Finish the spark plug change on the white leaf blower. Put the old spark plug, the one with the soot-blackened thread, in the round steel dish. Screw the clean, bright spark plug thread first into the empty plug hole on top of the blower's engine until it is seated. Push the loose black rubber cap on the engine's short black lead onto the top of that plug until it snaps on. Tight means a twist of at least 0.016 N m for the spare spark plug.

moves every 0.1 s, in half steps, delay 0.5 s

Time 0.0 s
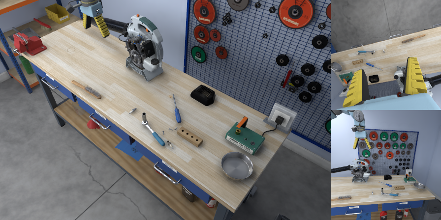C547 R425651507502600500422501563092e377594537

hold
B502500500
B506500501
B512500502
B519500503
B525501503
B531501504
B537500505
B542500506
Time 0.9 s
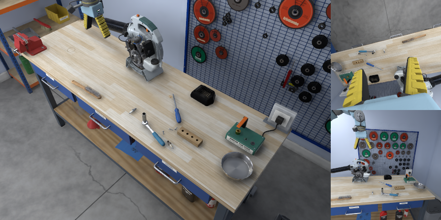C547 R428651506502600500422501563092e379594536

B547500507
B551500507
B555500508
B559499508
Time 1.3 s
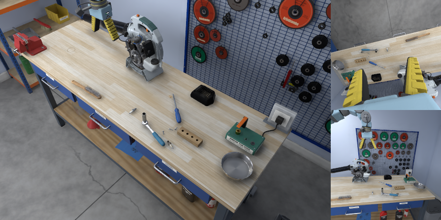C547 R440651499502600500421501562092e391594528

B563498509
B566498509
B568498510
B569497510
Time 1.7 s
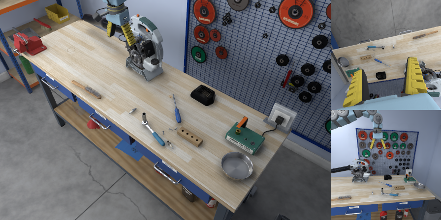C547 R460651488502600500420501560092e410594516

B571496510
B572496510
B571496510
B571495510
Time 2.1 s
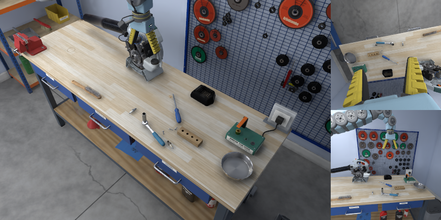C547 R485651473502600500418501558092e435594500

B570494510
B569494510
B566494509
B564493509
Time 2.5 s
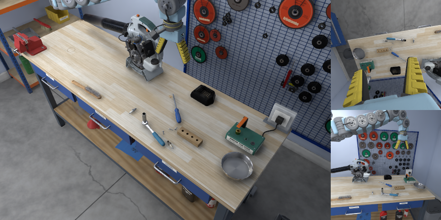C547 R514651457502600500417501555092e462594482

B561493509
B558493508
B554493507
B549494507
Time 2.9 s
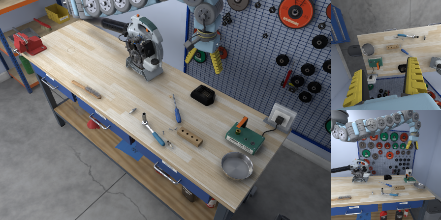C547 R544651440502600500415501552092e489594466

B544494507
B539494506
B534495505
B528496504
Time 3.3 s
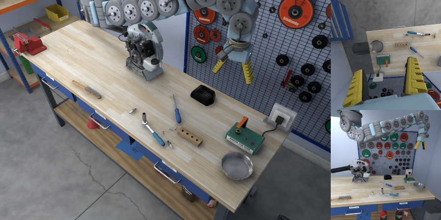C547 R563651429502600500414501551092e511594451

B522497503
B516498502
B510498501
B505499501
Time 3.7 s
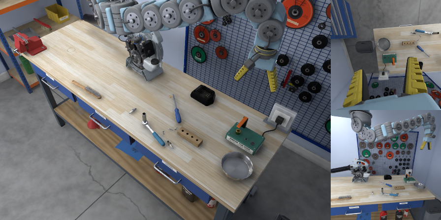C547 R579651420502600500413501549092e526594442

hold
hold
hold
hold
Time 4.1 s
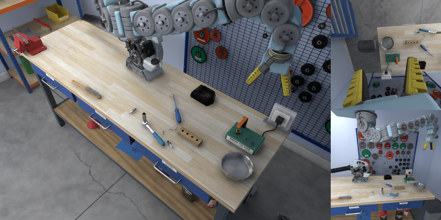C547 R586651416502600500412501548092e533594437

R502540496507508490500e474516481
R503580493516516481500e453554460
R499580493517518479500e451574459
R504556497513514482500
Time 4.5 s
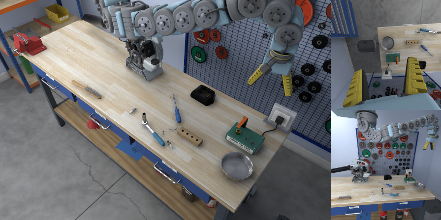C547 R586651417502600500412501548092e533594438

R500544496511514485500
R501542498511512485500
R499544497511512485500
R498554499515518483500
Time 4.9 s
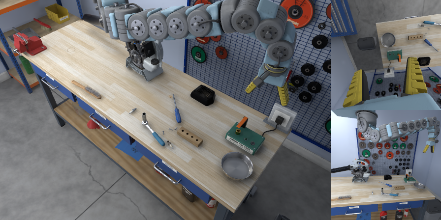C547 R587665415513599509418506557092e526602432

R495568497518524480500e454612494
R493574501519526478500
R490576502519530478500
R486574502518532480500
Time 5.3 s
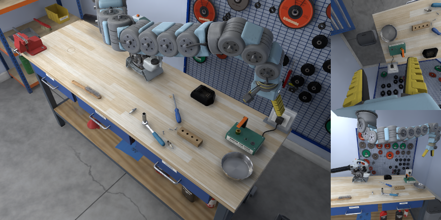C547 R587674415523596515424508564092e520615428

R491556505515526483500e457576530
R496532505509516486500e481564540
R495520502503512493500e503554546
R491522500504510497500e509546542
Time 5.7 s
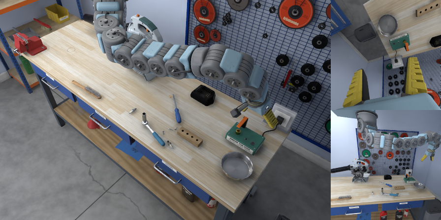C547 R585689415539589522439508579092e510637428

R490522502504510497500e507536537
R494520504504510497500e509530533
R496516503504508495500e510530531
R496518505504508495500
